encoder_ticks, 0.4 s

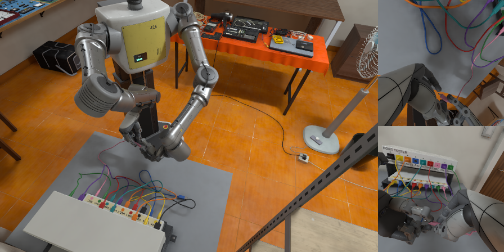R joints 90 39 -120 136 -127 101 29, 406 -253 113, 39 2 -92, 22 -97 7, 0, tips 17 40 134, 17 60 135, 7 49 68, -11 46 60. L joints 74 -1 -77 54 127 -81 75, 425 -243 106, -95 -32 0, -3 10 99, 16, tips 16 -28 122, 18 -74 124, 7 -47 80, -11 -44 71. Torso joints 770. Base. Camera 998 -435 923, -50 42 -76, 60 80 4
3071,2487,678,3597,607,3198,2374,0,17,40,134,17,60,135,7,49,68,-11,46,60,2886,2032,1169,2661,3491,1126,2902,16,16,-28,122,18,-74,124,7,-47,80,-11,-44,71,770,0,0,2048

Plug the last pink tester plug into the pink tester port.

3072,2492,679,3597,610,3196,2375,0,19,65,124,23,35,124,7,49,68,-11,46,60,2901,1992,1204,2516,3474,1043,2828,16,16,-28,122,18,-74,124,7,-47,80,-11,-44,71,770,0,0,2048
